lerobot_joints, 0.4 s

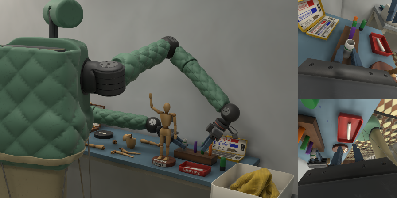R joints 105 14 116 119 72 83 141, 346 -648 127, 1 52 -85, -99 -8 -7, 32. L joints 62 -6 -93 81 99 -25 -41, 548 -534 64, -23 -88 -41, -97 25 0, 23. Torso joints 654. Base. Camera -1553 -741 691, 97 19 -18, 20 -98 5
{"right_j1.pos": 105.4, "right_j2.pos": 14.0, "right_j3.pos": 116.1, "right_j4.pos": 119.1, "right_j5.pos": 72.2, "right_j6.pos": 82.8, "right_j7.pos": 140.7, "right_grip.pos": 29, "left_j1.pos": 62.3, "left_j2.pos": -5.9, "left_j3.pos": -93.4, "left_j4.pos": 80.7, "left_j5.pos": 99.0, "left_j6.pos": -24.7, "left_j7.pos": -40.8, "left_grip.pos": 21, "t1.pos": 653.5, "forward.pos": 0.0, "left.pos": 0.0, "turn_left.pos": 0.0}

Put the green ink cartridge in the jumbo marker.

{"right_j1.pos": 109.1, "right_j2.pos": 3.8, "right_j3.pos": 111.4, "right_j4.pos": 122.3, "right_j5.pos": 73.5, "right_j6.pos": 77.3, "right_j7.pos": 135.4, "right_grip.pos": 29, "left_j1.pos": 62.3, "left_j2.pos": -6.0, "left_j3.pos": -93.4, "left_j4.pos": 80.7, "left_j5.pos": 99.0, "left_j6.pos": -24.7, "left_j7.pos": -40.7, "left_grip.pos": 0, "t1.pos": 652.6, "forward.pos": 0.0, "left.pos": 0.0, "turn_left.pos": 0.0}
